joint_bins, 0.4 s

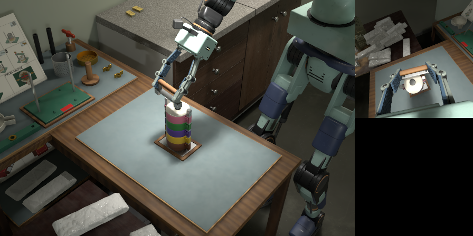R joints -17 44 -44 126 -52 -44 -129, 572 -132 230, 67 2 -74, 2 -100 0, 75. Torso joints 397. Base. Camera 1164 635 955, -48 -59 -65, -78 63 0

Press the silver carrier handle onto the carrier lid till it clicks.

130 127 127 138 120 109 108 118 128 128 128 128
